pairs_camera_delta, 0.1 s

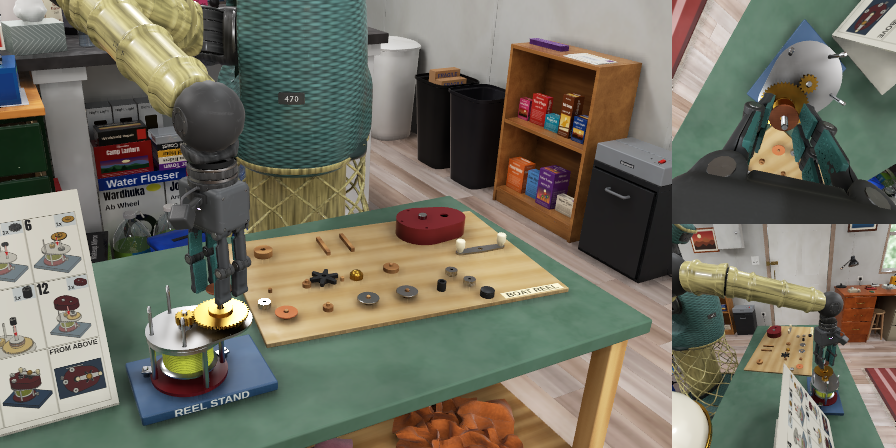R -160 77 942, -2 91 42, -76 -29 58, 35. Camera 631, 2 -91 -42

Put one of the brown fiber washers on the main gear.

position x=+0 y=+6 z=+3 rotation rx=+0.0 ry=+0.0 rz=+0.0 grip=-5
